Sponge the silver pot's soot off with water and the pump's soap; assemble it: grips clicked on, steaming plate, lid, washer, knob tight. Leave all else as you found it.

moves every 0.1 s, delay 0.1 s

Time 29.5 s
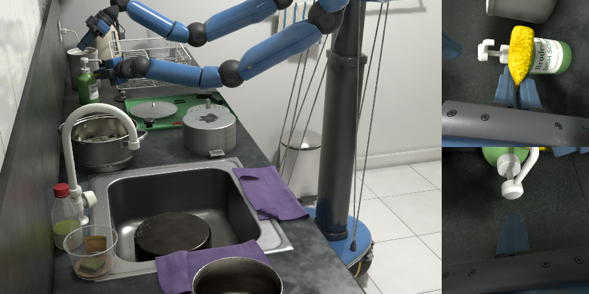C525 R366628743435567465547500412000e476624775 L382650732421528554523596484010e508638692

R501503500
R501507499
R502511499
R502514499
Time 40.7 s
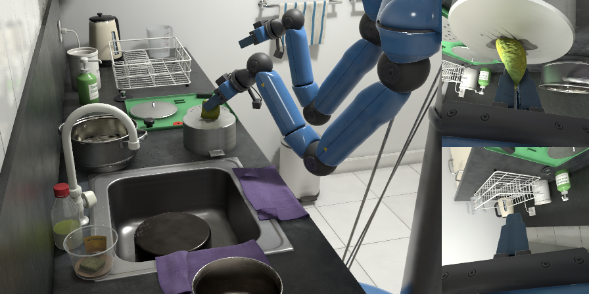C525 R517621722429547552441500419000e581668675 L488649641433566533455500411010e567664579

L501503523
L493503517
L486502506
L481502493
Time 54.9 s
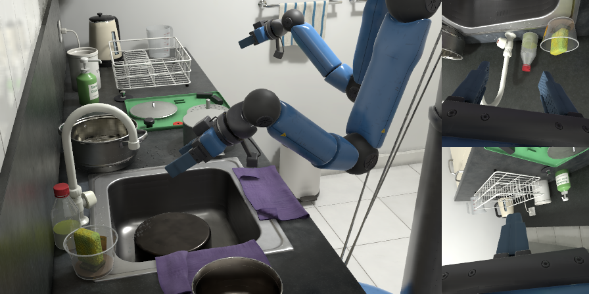C525 R517621722429547552441500419000e611639652 L473629505424562522472500404075e576635527

Re510480493 Le508483505
Re509480493 Le507482504
Re508483494 L501499500e506485503
R500499500e506487496 Le504488502
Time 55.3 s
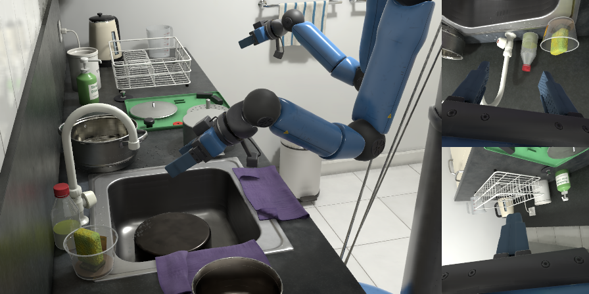C525 R517621723429547552441500419000e615630649 L473629506425562522471500404075e580627529

Re504489497 Le503490502
Re504491497 Le503491502
hold
Re502494498 Le501495501
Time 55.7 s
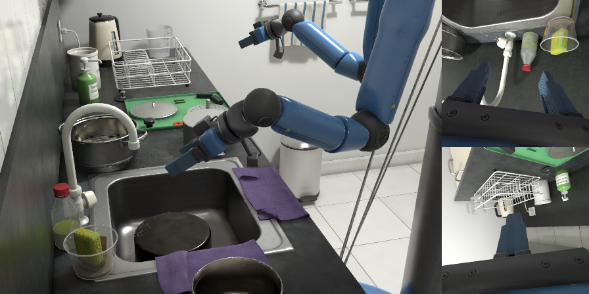C525 R517621722429547552441500419000e617625648 L473629505425562522472500404075e582622530

hold
hold
hold
hold
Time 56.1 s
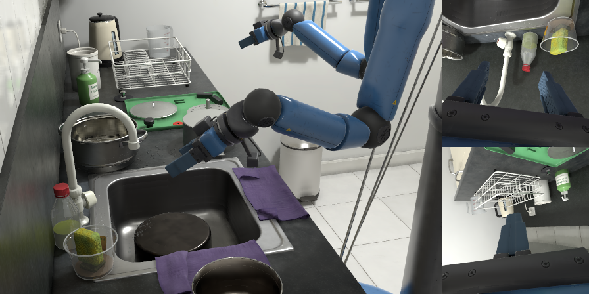C525 R517621722429547552441500419000e618623647 L473629505425562522472500404075e582621530

hold
B501496502
B502489504
B503482507
L500498503500500500500 B504476509
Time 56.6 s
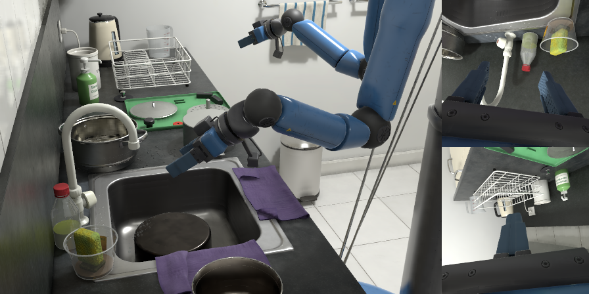C525 R516620723429547552441501419000e617623649 L473629506424562522472500404075e582621532

B505469511
B506463514
B507458517
B508453518
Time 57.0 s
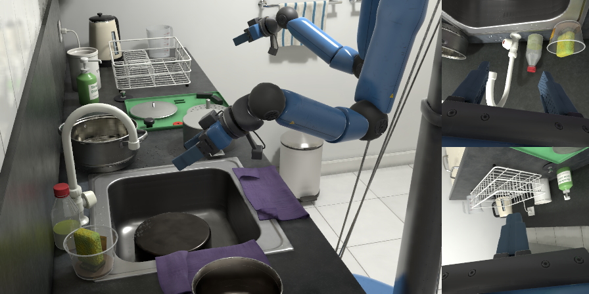C525 R511621733427547550444500417000e615623662 L476629514424562519475500403075e584621543

B509448520
B510444521
B511441523
B511438524
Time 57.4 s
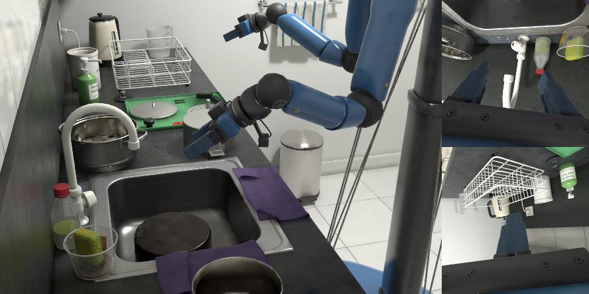C525 R502620748424547545449500414000e610623684 L480629528423562515481500402075e586621564

B511436525
B512435525
B512434525
L499500500 B512434525
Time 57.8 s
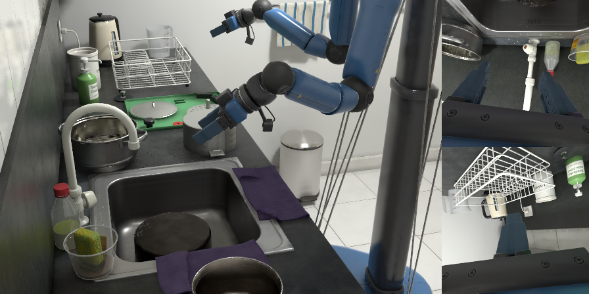C525 R489621768421547539456500410000e601623712 L484629546422562509489500401075e587621590

B512434525
B512436525
B511438524
B510441523
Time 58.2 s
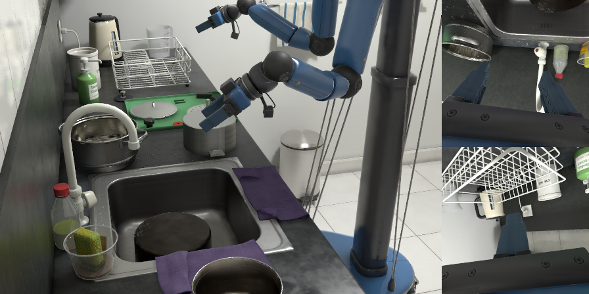C525 R474621786418547533463500407000e591623739 L486629565421562502497500400075e586621616

B510444522
B509448520
B508453518
B507458516
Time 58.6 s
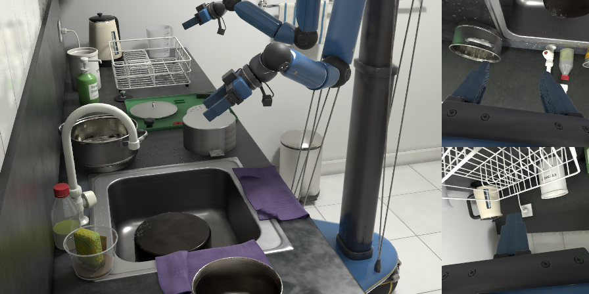C525 R460621801416547527470500405000e580623762 L488629581421562497504500400075e583621639

B506464514
B505470512
B504476509
B503482507
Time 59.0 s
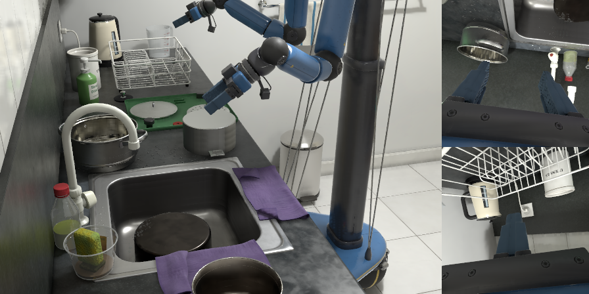C525 R450621810415547523474500403000e572623776 L488629592422562493508500400075e581621654

B502489504
hold
hold
hold
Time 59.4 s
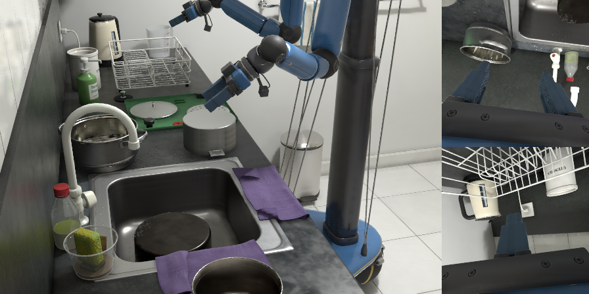C525 R447621813415547522475500403000e569623781 L487629595422562492510500400075e580621658

hold
hold
hold
L500501511498504498500
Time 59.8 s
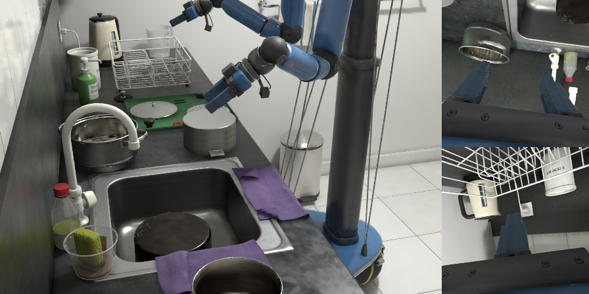C525 R448620812415547522475500403000e569623780 L488629594422562493510500400075e580621658

L500503522496509496500
L501506537493516494500
L502510551490522492500
L502511559489526491500
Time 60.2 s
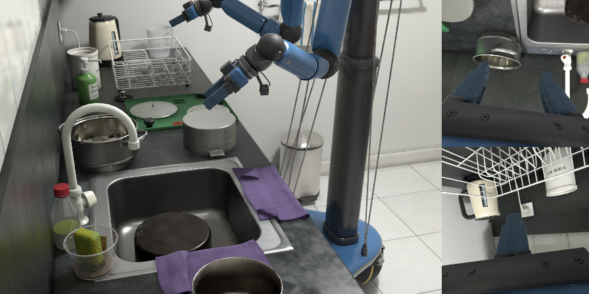C525 R447621813415547522475500403000e569623781 L488631604425566499495493400075e581621661

L502510562488527491500
L502510563488528492500
L502511562488528492500
L502510560488528492500
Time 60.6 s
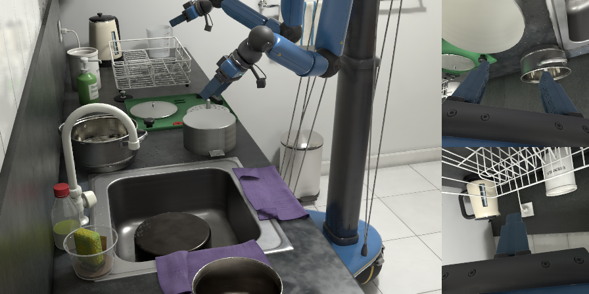C525 R447621813415547522475500403000e569623781 L489635631437576514455479413075e583623668

L503510559489529493500
L503510559489529494500
L502510559489529495500
L502510558489529495500
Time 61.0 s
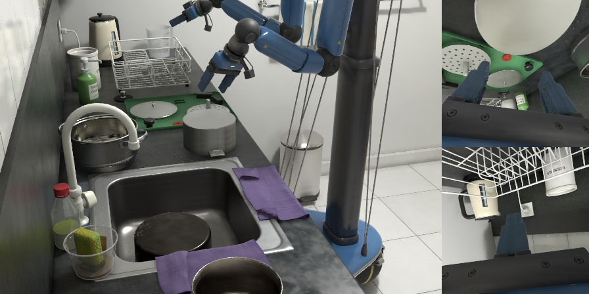C525 R447621813415547522475500403000e569623780 L490640658454586523421472446075e584623672

L503510558489529495500
L502509557490529495500
L502509557490529496500
L502509556490529496500
